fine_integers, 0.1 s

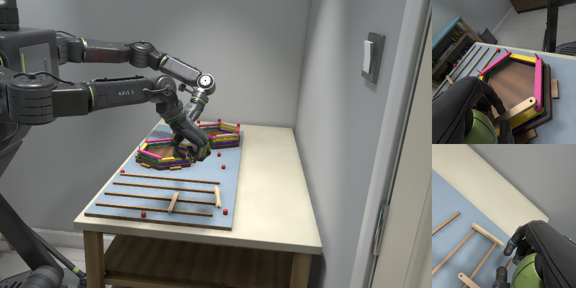R 593 -135 140, -15 6 -99, 97 18 -13, 9, tips 18 30 106, 18 64 108, 7 44 74, -10 40 66, -22 39 60. L 501 253 70, -4 -4 -100, 46 89 -5, 2, tips 17 -34 106, 18 -57 108, 7 -44 67, -10 -42 60, -21 -40 54. Base. Camera 760 -1135 557, -9 94 -34, 99 11 5
59289,-13538,14022,-19147,-22909,688,872,1768,2999,10626,1761,6379,10784,653,4364,7370,-981,4005,6596,-2153,3926,5974,50141,25328,6975,-7355,-30205,700,181,1747,-3407,10637,1836,-5748,10796,670,-4428,6712,-971,-4156,5988,-2103,-4043,5444,0,0,0

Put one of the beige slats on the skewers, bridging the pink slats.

59267,-13541,14041,-19142,-22903,671,902,1771,3005,10625,1752,6408,10797,651,4374,7391,-986,4016,6565,-2136,3932,5974,50171,25297,6633,-7372,-30206,683,58,1763,-3623,10598,1865,-5483,10644,669,-4434,6731,-976,-4161,5947,-2099,-4041,5420,-2,3,1
